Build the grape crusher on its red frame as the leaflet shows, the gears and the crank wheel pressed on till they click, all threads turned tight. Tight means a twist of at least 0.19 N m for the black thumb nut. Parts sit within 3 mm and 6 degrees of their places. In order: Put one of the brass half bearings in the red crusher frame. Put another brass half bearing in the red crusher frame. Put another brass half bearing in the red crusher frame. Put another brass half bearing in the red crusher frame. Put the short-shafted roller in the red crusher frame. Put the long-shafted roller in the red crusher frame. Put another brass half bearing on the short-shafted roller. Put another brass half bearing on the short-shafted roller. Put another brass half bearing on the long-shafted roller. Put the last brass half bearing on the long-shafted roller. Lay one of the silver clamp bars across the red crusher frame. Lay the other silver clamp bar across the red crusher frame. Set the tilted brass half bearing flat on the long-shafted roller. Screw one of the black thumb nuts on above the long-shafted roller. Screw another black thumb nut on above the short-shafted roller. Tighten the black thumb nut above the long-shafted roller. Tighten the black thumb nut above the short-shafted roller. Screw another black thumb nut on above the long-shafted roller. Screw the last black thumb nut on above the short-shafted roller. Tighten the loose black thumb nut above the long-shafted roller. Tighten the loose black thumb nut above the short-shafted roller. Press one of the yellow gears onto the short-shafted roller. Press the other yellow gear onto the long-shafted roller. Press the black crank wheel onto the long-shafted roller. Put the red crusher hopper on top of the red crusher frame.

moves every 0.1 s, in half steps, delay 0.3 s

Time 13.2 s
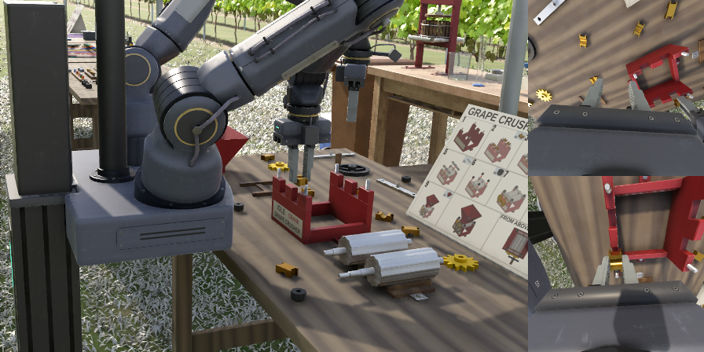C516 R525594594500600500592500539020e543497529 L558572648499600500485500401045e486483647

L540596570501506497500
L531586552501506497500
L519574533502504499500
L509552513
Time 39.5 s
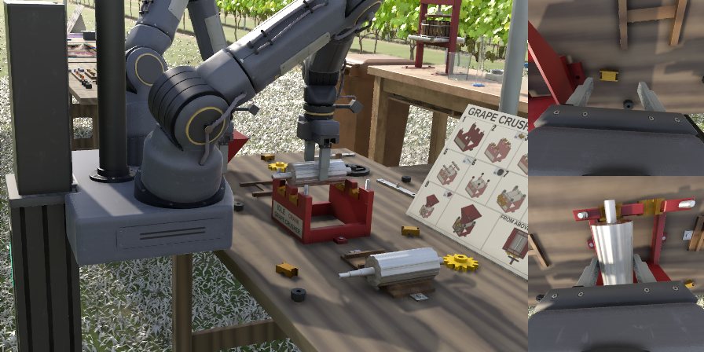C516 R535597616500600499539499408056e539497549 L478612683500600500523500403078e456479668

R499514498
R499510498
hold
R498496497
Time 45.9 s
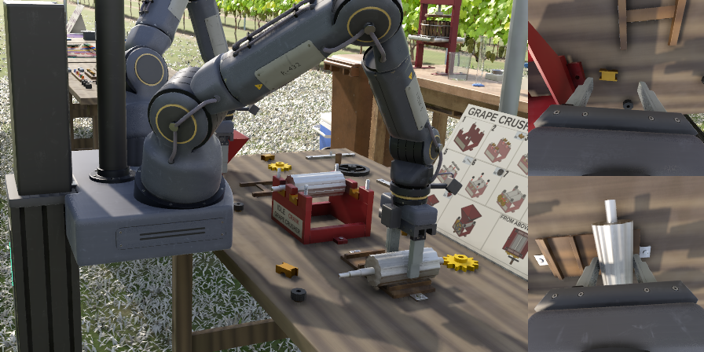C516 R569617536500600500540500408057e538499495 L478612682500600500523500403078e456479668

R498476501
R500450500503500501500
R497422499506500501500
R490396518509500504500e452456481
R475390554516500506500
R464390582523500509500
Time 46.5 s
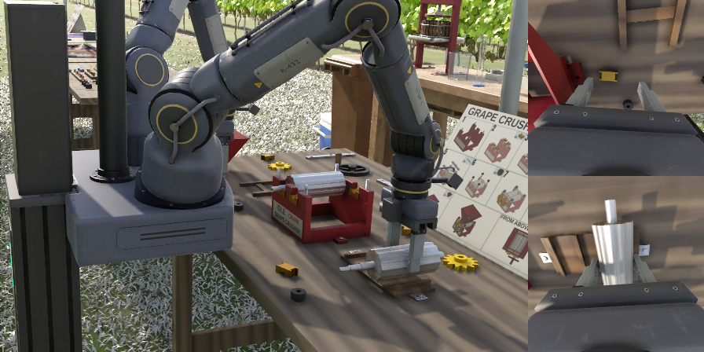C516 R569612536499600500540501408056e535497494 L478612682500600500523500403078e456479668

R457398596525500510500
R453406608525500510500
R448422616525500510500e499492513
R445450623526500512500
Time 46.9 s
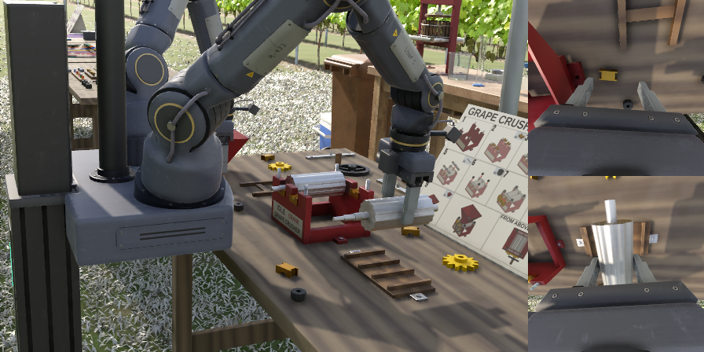C516 R565591546494599512539513409056e525487491 L478611682500600500523500403078e456479668

R441484628527500513500
R441516628527502513500
R444538621525502510500
R452550604524500508500e567560545
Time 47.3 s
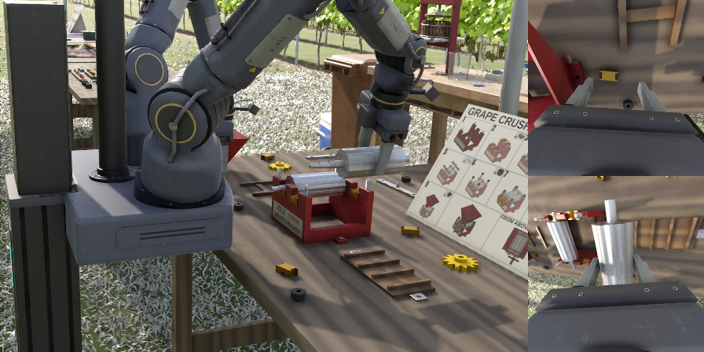C516 R555575571487595530538533413056e524485494 L478611682500600500523500403078e457479668

R465556575520500509500
R477552543516500506500
R489542516509500504500
R497526502
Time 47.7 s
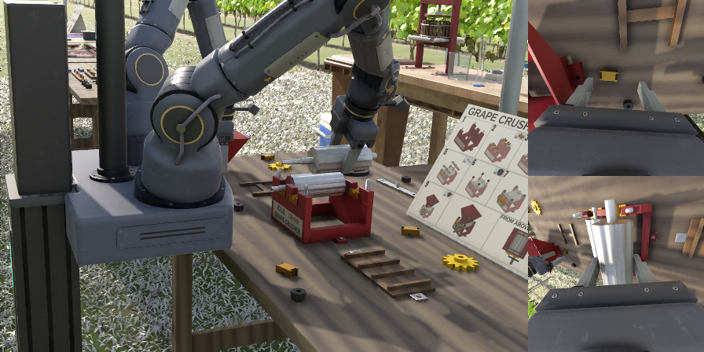C516 R543583597480586547534551421056e537494504 L478612682500600500523500403078e457479668

hold
hold
hold
R502500499 L499508498
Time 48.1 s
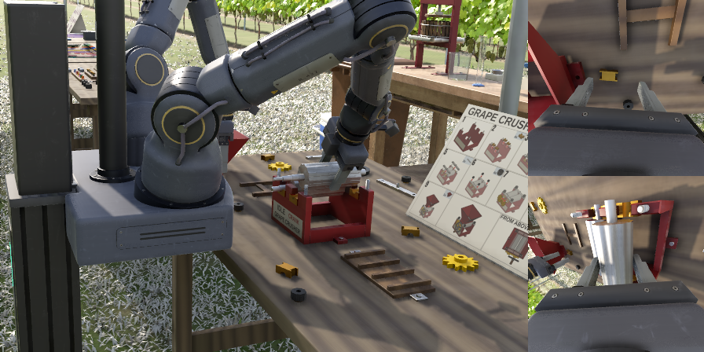C516 R541593603477582553532557425056e544502507 L478612682500600500523500403078e456479668

R502506499 L499518498
R502508499 L497532499500498500500
R499508498 L497540499
R498512497 L497536499
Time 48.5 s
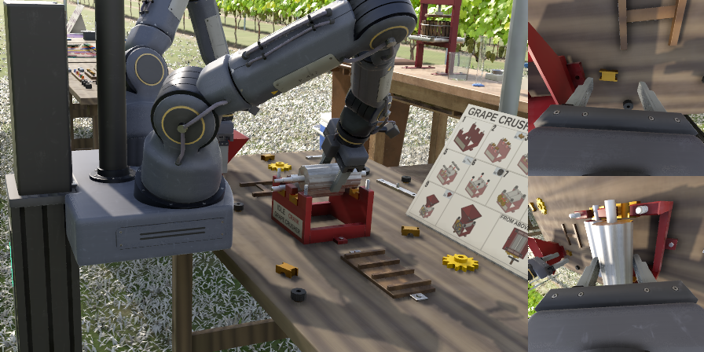C516 R541594603477582553532557425056e544503507 L478612682500600500523500403078e457479668

R496516498 L497524499
R498524497499500503500 L499512498
R500526496 L499502498
R503528493
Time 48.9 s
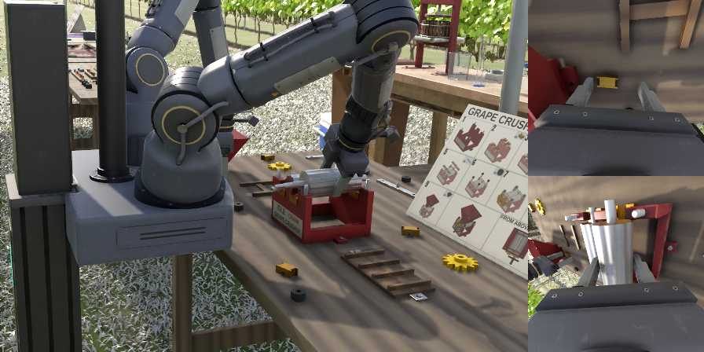C516 R541597603478582553533558425056e545504508 L478620682500600500524500403078e463485672

R503534493
hold
hold
hold
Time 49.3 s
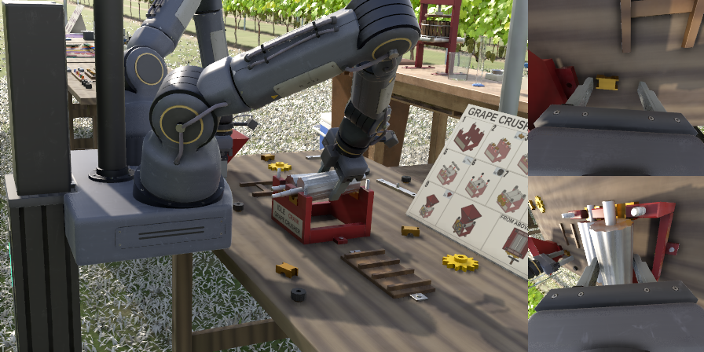C516 R540599604477581554534559427056e547507508 L477622682500600500524500403078e464486673

hold
L503498501
hold
L503498501
hold
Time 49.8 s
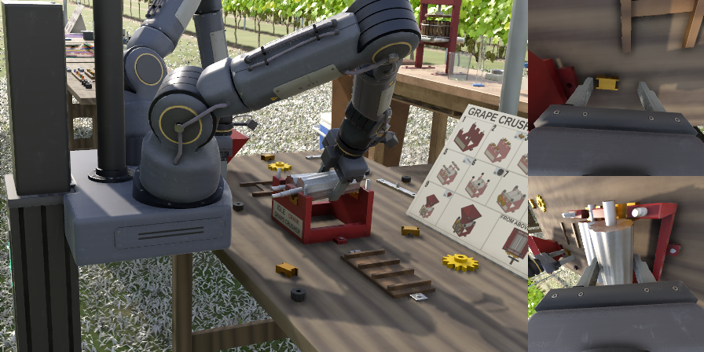C516 R540599604476580555534560428056e547508507 L477622682500600500524500403078e464486673

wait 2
R504514491
R505496490
R504476491
R503460493
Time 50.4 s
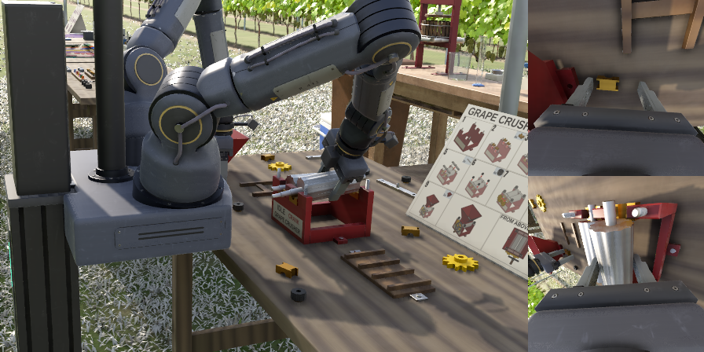C516 R540599604476580555534560428056e547508507 L477622683500600500524500403078e464487673

R499462498
R496480498
hold
hold
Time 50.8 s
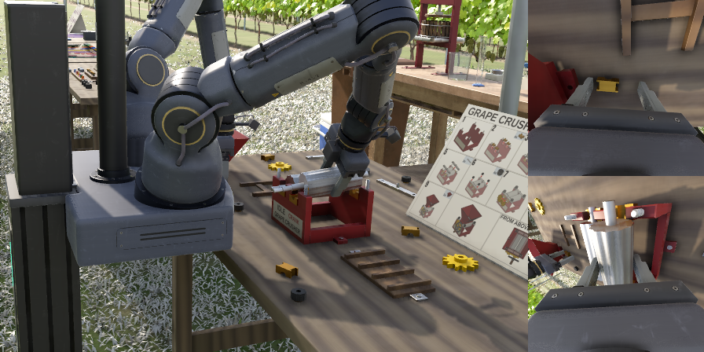C516 R541595603477582553532558425056e545503507 L478622683500600500524500403078e464486673

hold
R496500500496490512500
R494504502492484521500
R496506500495488518500e524544508
R497506499
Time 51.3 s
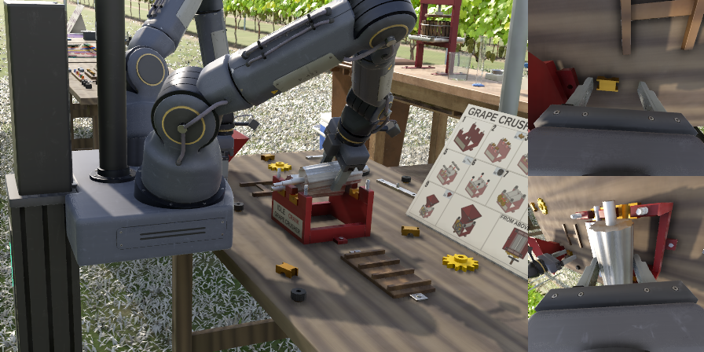C516 R541593603477582553532557425056e544502507 L478621683500600500524500403078e464486673

R498506497
R498506497
R499508498
R500508500
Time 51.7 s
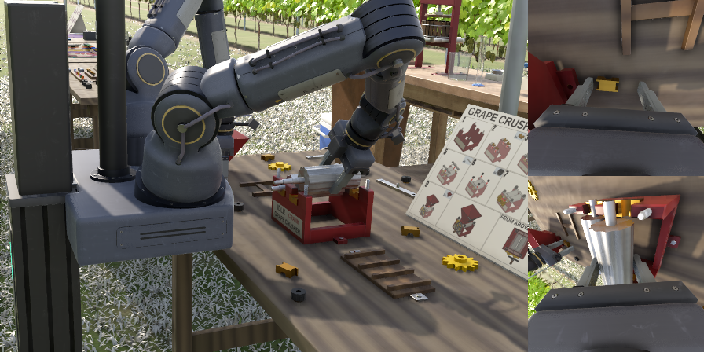C516 R540595603464581547532558425056e548510509 L478621683500600500524500403078e464486673

hold
L499498498
R498496497
hold
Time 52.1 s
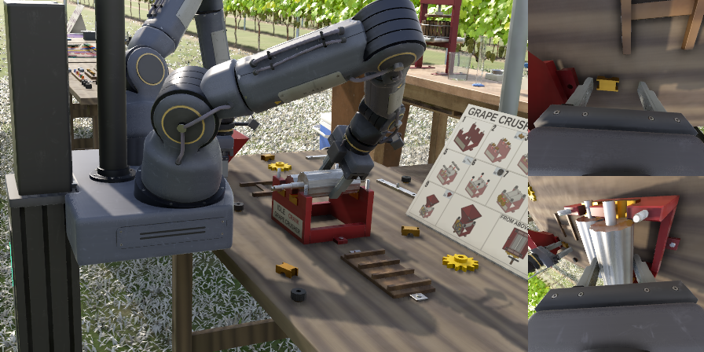C516 R540598603464581547532558425056e549511509 L478622683500600500524500403078e464486673

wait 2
R499498498
R499504498
R499512498
R499516498
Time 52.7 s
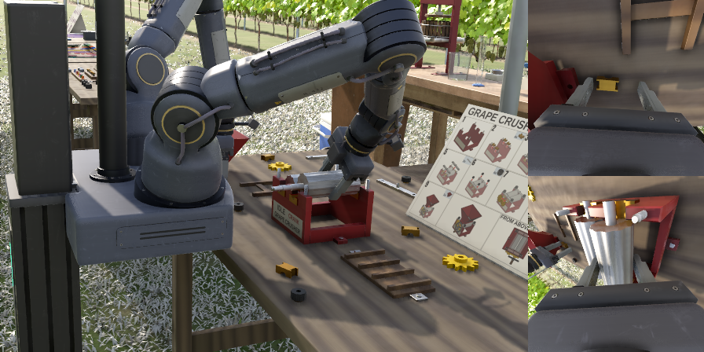C516 R540598603464581547532558425056e549511509 L478621683500600500524500403078e464486673

R499514498
R499510498
R498504497
hold
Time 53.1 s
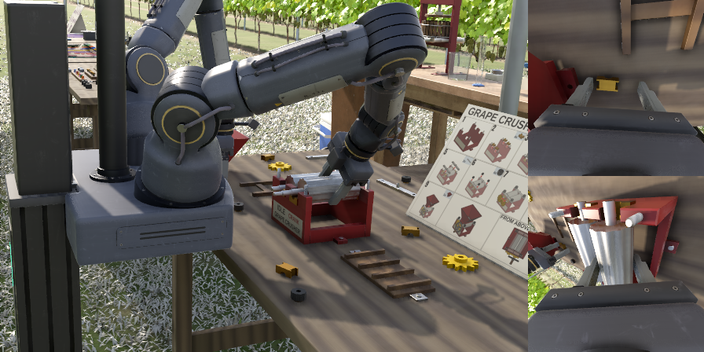C516 R540602603464581547532558425056e550513510 L478621683500600500524500403078e464486673

R497498499
hold
R497502499500500500510 L499500498500500500460
L499500498500500500460
L497498499500500500460
L498498501
L500498500500500500460
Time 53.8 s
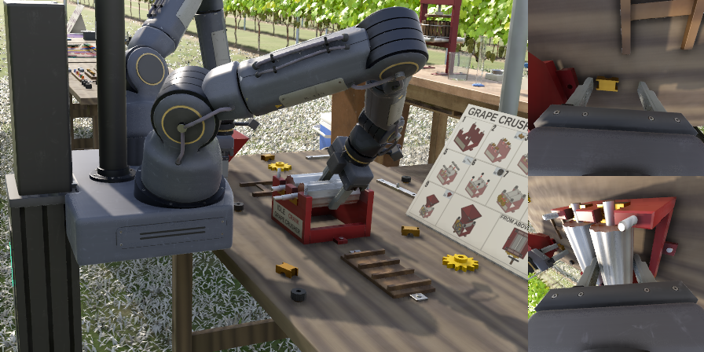C516 R540603603464581547532558425056e551514510 L478621682500600500524500403078e464486673

L499500498500500500460
L499500498500500500461
hold
R496500500 L497496499
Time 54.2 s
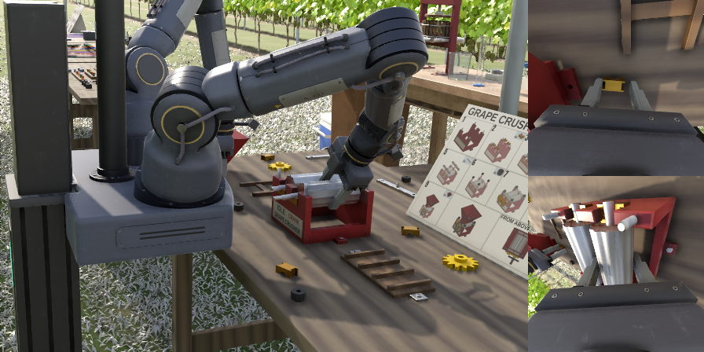C516 R540603603464581547532558425056e551514510 L478621683500600500524500403040e464486673

R501492494 L497484499
R506478487499500498500 L499468498
R516460473500496496500 L509446492499498498500
R529446467499492491500 L523430481
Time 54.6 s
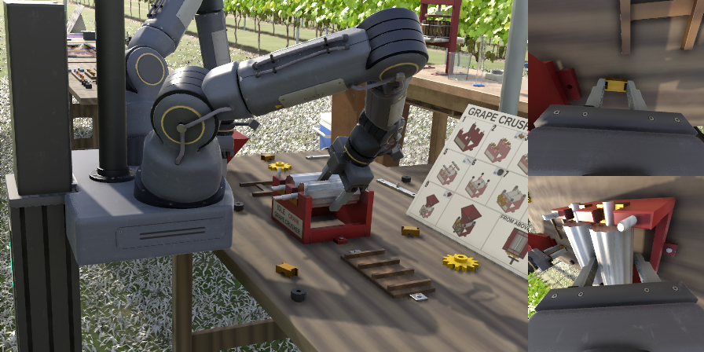C516 R540603603464580547532558425066e551514510 L478621683500600500524500403037e464486673

R555450474493478478500e485472495 L552434455500496500500
R583462490490464466500 L583446433501494502500
R607480508490456462500 L600456422501494502500
R613494521488452463500 L601462421500494500500
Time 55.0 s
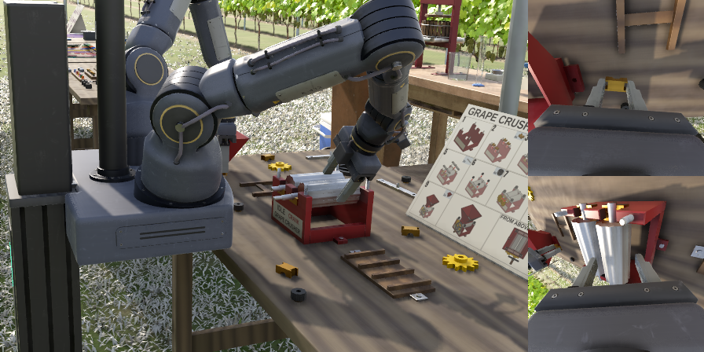C516 R544596599465582546536557426066e547509505 L480611681500600500525500403037e458478667

R614504527484450463500 L602462418499494498500
R609514526482450464500 L600460419499494498500
R591540520478446466500 L604460417499494498500
R570564513478446469500e516552580 L604460417499496498500
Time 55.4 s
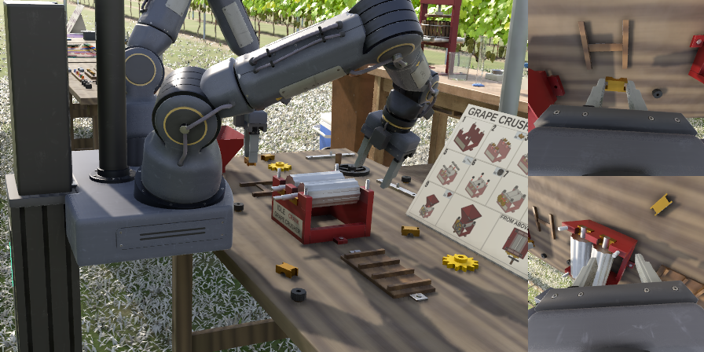C516 R566590599477593530570537439066e549508515 L500601665499600501529501404037e464473653

R537574505481456477500e510546557 L600462419500496500500
R512574500484468482500e506536539 L600462419500494500500
R501558497491480489500 L600462419499494498500
R498538497497492495500 L596468424499494498500
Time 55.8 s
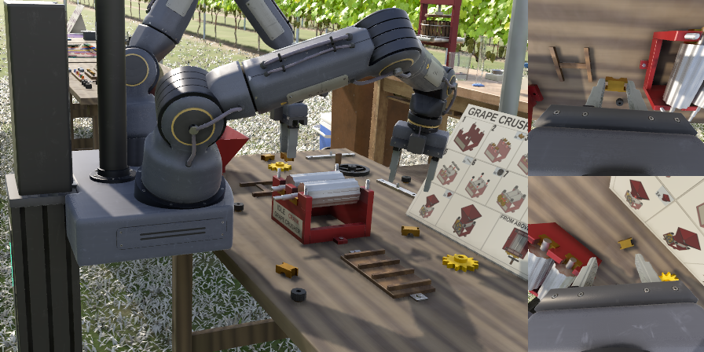C516 R586598604492599509594511469066e553517533 L523592647500600500533500406037e473473643

R499516498 L577490439
L553514457499496498500
R498498501500500500500 L527528478
L506530494
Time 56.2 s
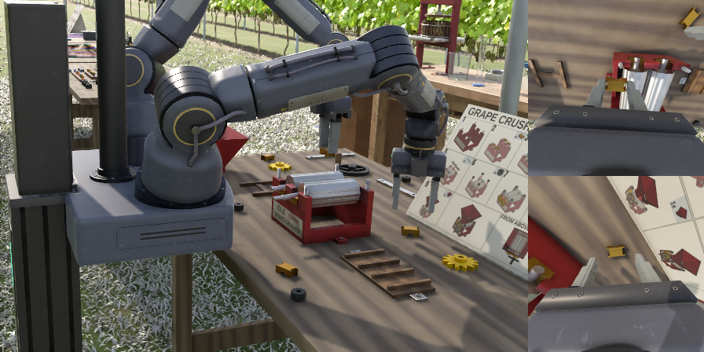C516 R588611603499600501599501484066e554523539 L545584630500600500537500407037e484477632

L498518501
L497506502500500500500
hold
R497500499
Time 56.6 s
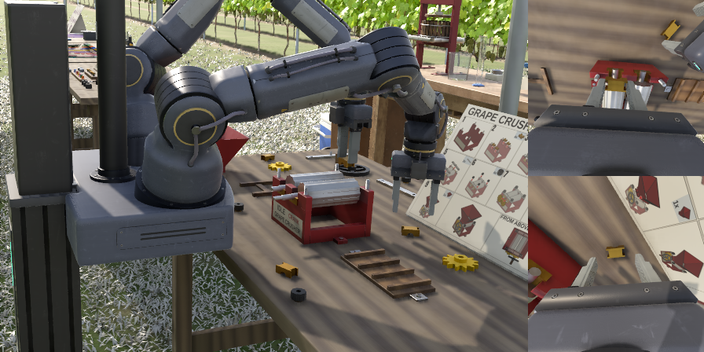C516 R588612603500600501599501484066e554523539 L553589624500600500539500408037e491482629

hold
hold
L496498500
L493498500
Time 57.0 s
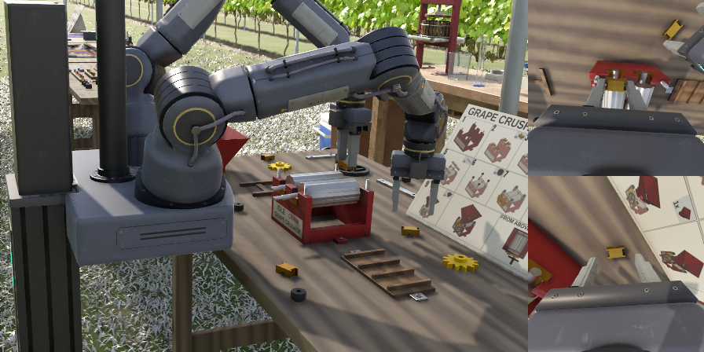C516 R588612603500600501599501484066e554523539 L553590624500600500539500408037e491482629

hold
hold
hold
R497506499499498498488 L497504499
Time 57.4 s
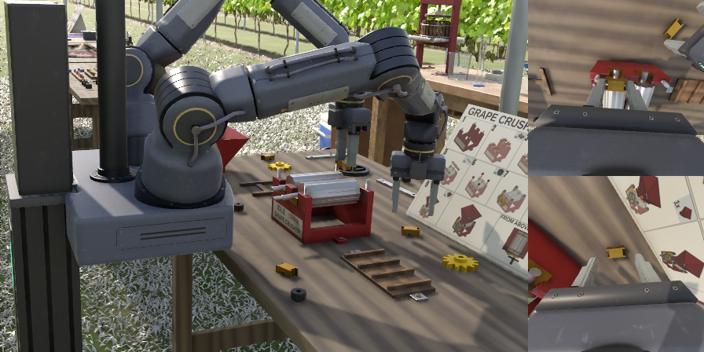C516 R588612603500600501599501484066e554523539 L552590624500600500539500408037e491482629

R497516499 L497508499501500497500
R497530499500498500500 L497512499
R499540498500496500500 L497514499
R499536498 L498516501
R499524498 L497520499
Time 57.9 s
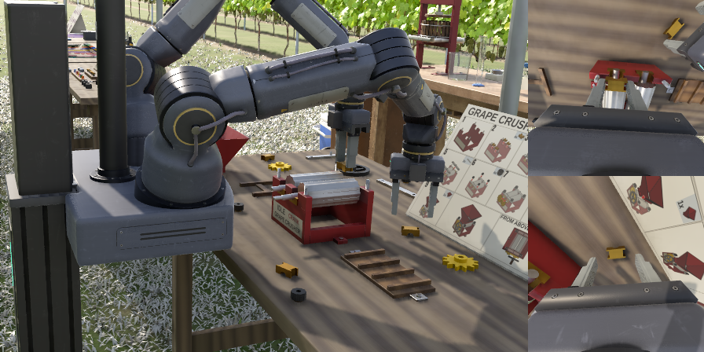C516 R588614603500600500599500485062e554524539 L552592624501600500539500408037e491482629

R497512499 L497522499
L497522499
L494524499
R500498500 L494526499
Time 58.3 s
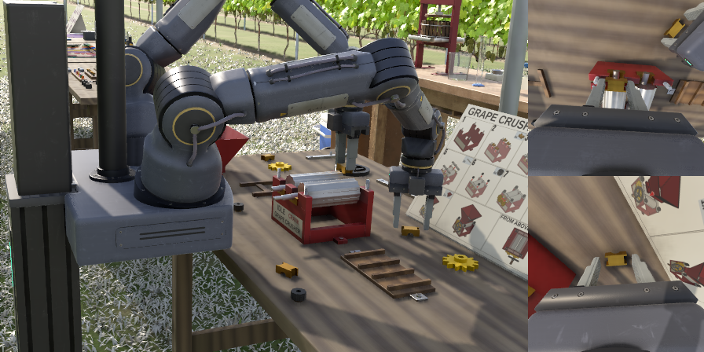C516 R588621603500600500599500487054e555528541 L552593624501600500539500408038e492483629

L493532497
L492534498
L492532498
hold
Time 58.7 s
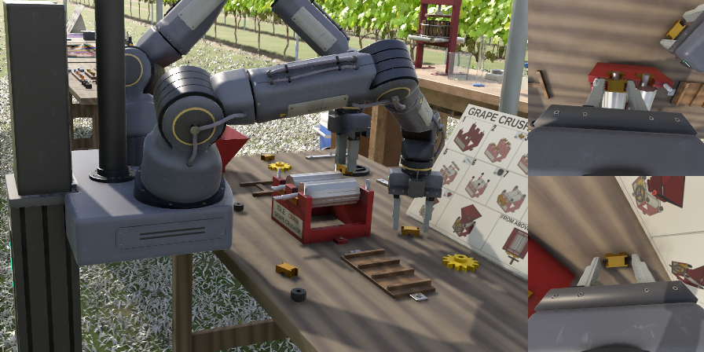C516 R588622603500600500599500487054e555528541 L553594624501600500539500408038e493484629

L488518503
hold
hold
hold
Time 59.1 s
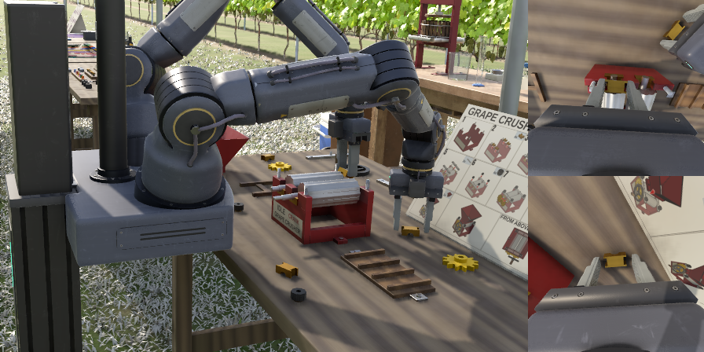C516 R588622603500600500599500487054e555528541 L553596623503600499539498408038e493484629

L488502503
L488486503
L490470504
L494462499
L496472498
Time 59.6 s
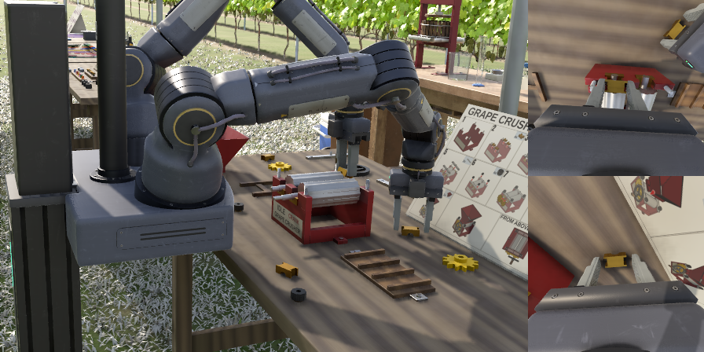C516 R588622603500600500599500487054e555528541 L553596624502600500539499408037e493484628

L499488498
L500496500
L498498501
hold
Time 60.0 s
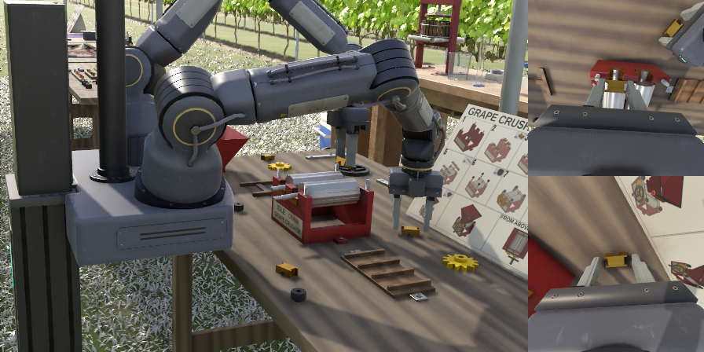C516 R588621603500600500599500487054e555528540 L552590624501600500539500408037e490482629

hold
L497486499500502500500
L499470503501504497500
L500460519499514491500
L499460543498524485500
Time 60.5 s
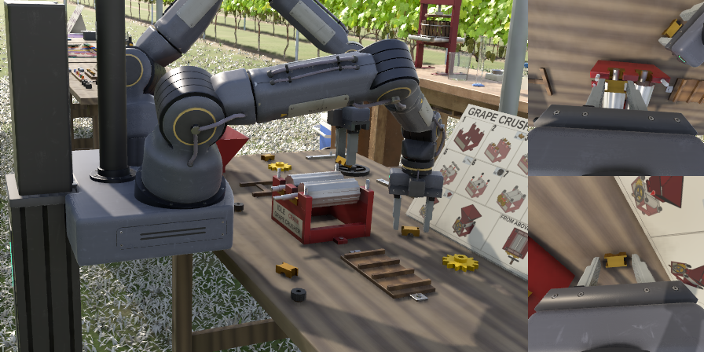C516 R588622603500600500599500487054e555528540 L552589624501600500539500408037e490481629

L500484578495532482500
L500512604498536478500
L501550602501540476500
L502580584502542473500
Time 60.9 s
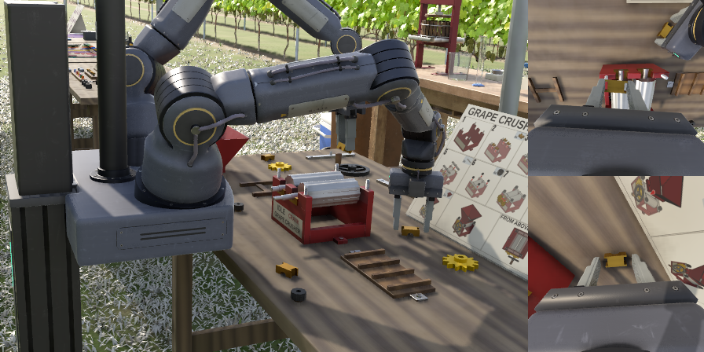C516 R588622603500600500599500487054e555528540 L552582630509600498526496404037e484478633

L502604548504540473500
L501616521506536475500
L501606502505530478500
L501588497504524483500
